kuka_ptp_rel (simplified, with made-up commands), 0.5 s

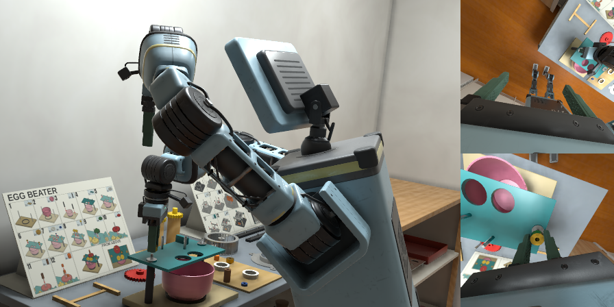R joints 119 25 -101 95 98 -83 -121, 493 -92 1001, 0 0 -100, -17 98 0, 26. L joints 152 31 -90 87 -52 113 -116, 406 161 1332, 0 0 -100, 0 -100 0, 110. Torso joints 462. Base. Camera -104 1510 1544, 24 -96 -16, -96 -26 9

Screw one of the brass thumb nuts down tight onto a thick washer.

R: PTP_REL {A1 -0.95, A2 -0.15, A3 -0.35, A4 -0.07, A5 -0.91, A6 0.71, A7 0.16}
R: GRIP(0.0)
